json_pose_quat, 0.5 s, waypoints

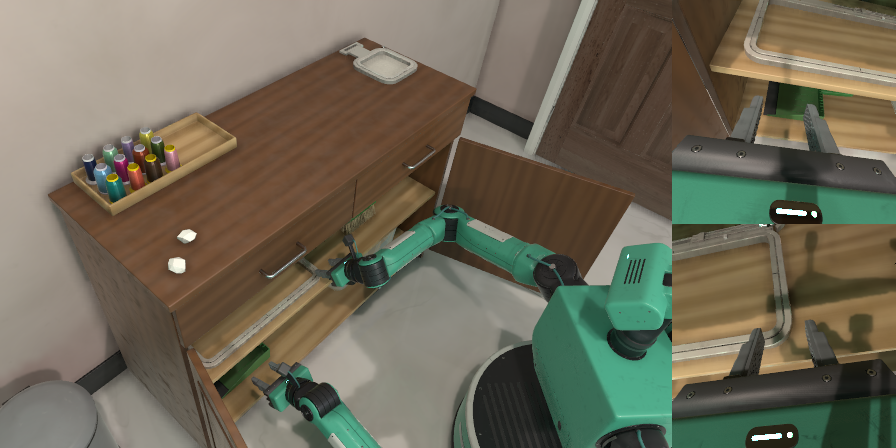R 658 -453 424, 56 -57 -60, -71 -71 1, 48. L 828 -107 425, 62 -62 -47, -71 -70 -1, 48. Camera 765 570 1652, -9 -70 -71, -100 6 6
{"right": {"position": [0.658, -0.453, 0.424], "rotation": [0.174, 0.827, -0.341, 0.412], "gripper": 0.048}, "left": {"position": [0.828, -0.107, 0.425], "rotation": [0.194, 0.792, -0.332, 0.475], "gripper": 0.048}}

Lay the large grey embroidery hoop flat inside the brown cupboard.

{"right": {"position": [0.628, -0.424, 0.423], "rotation": [0.175, 0.828, -0.342, 0.409]}}
